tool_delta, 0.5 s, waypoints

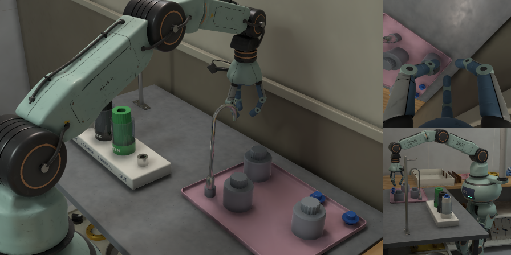R 145 665 1291, 0 100 -2, 73 1 69, 37, tips 0 -26 147, 23 14 147, -23 13 147. Base. Camera 1647, 0 49 87, 100 0 0

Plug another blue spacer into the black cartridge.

R312491544500501499500t500500500i500500500m500500500 B500500500
